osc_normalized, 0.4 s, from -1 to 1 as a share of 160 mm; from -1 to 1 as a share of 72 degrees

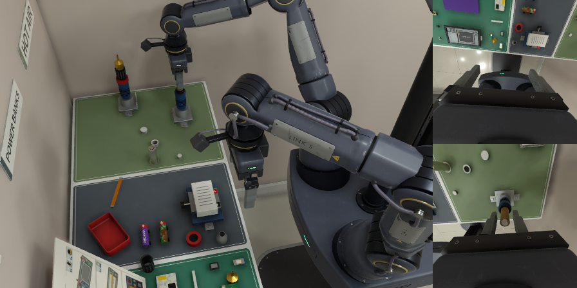R 429 -491 155, 0 0 -100, 0 -100 0, 35. L 373 56 335, 0 0 -100, 0 -100 0, 110. Base. Camera 538 574 1059, -14 -65 -75, -98 21 0

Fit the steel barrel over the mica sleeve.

[0.041, 0.061, 0.303, 0.000, -0.006, 0.000, 0.31, 0.000, 0.000, 0.000, 0.000, 0.000, 0.000, -1.00, 0.000, 0.000, 0.000]
